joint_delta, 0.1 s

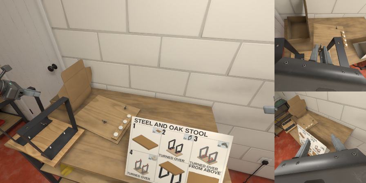R joints 134 80 -108 130 -49 12 -73, 483 -319 470, 58 58 -57, 71 -70 0, 70. L joints 112 84 -111 83 -46 22 -108, 558 605 321, 65 -33 -68, -45 -89 0, 15. Torso joints 867. Base. Camera 137 15 727, 78 14 -60, 18 -98 0

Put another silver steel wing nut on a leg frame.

R498499499497502500498500 L463502488501548501502485 B500500500
